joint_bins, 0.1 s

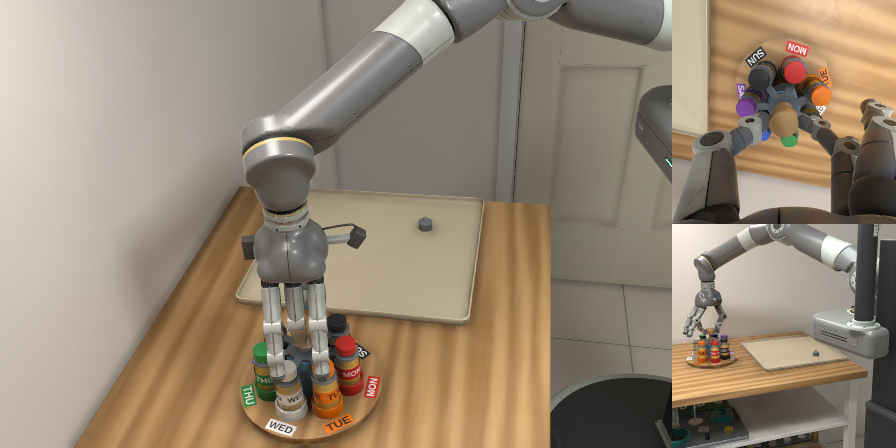R joints -11 62 19 57 -40 76 -82, 740 248 145, 0 0 -100, 1 100 0, 34, tips 0 -30 176, 30 106 171, 0 27 178, -30 101 174. Torso joints 882. Camera 649 1055 864, 3 -82 -57, -100 2 -8

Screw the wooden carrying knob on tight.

125 127 121 128 135 127 164 32 128 128 128 128 127 129 128 128 128 128 127 129 128
